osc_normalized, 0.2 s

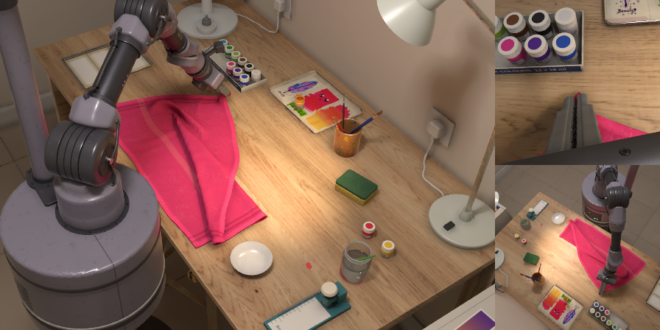R 590 355 32, 57 12 -81, 21 -98 0, 3. Camera -266 -1028 1321, 40 59 -70, 84 -55 2

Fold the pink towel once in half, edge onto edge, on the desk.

[-0.112, 0.045, 0.194, -0.004, 0.013, -0.075, 0.93]
